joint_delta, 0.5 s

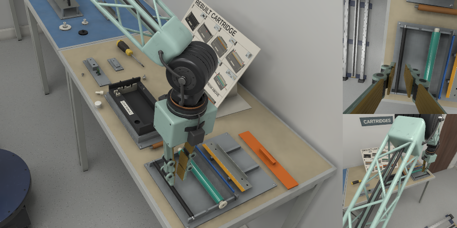R joints 55 47 77 0 57 -145, 557 -752 90, 0 1 -100, 100 0 0, 24. Torso joints 15. Base. Camera 197 -1220 818, 43 62 -66, 86 -50 8

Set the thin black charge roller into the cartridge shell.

R497516530500452503500 B500500500
